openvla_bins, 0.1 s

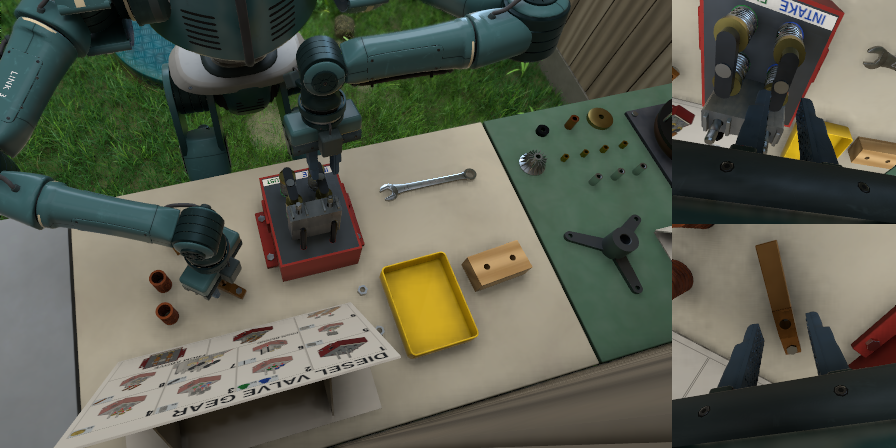R -207 101 868, -7 42 90, 41 -81 41, 40. L -20 -94 821, 0 57 82, 94 -28 19, 25. Base. Camera 881, 5 -43 -90

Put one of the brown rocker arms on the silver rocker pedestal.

128 129 132 128 128 128 94 145 130 128 131 115 104 59 128 128 128
